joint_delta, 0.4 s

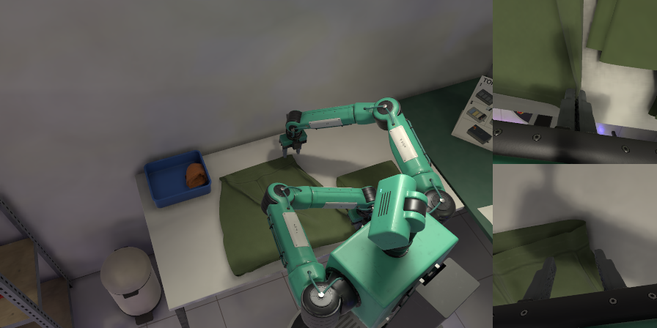R joints 97 30 -122 72 -75 65 56, 710 -244 76, 0 0 -100, -32 -95 0, 53. L joints 82 -21 -110 96 -100 74 -79, 281 -228 33, 0 0 -100, -33 -95 0, 3. Torso joints 646. Base. Camera -135 666 1650, 47 -36 -80, -62 -78 -1

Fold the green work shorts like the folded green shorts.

R476500493505484474510500 L500500500500500500500497 B500500500
